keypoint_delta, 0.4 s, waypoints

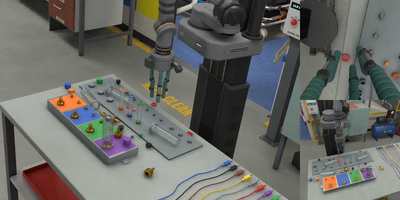R 121 931 1668, 1 100 -1, 1 -1 -100, 39. Base. Camera 990, 5 50 87, 100 -9 0

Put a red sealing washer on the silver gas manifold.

R490515525494500501507501502 B500499500
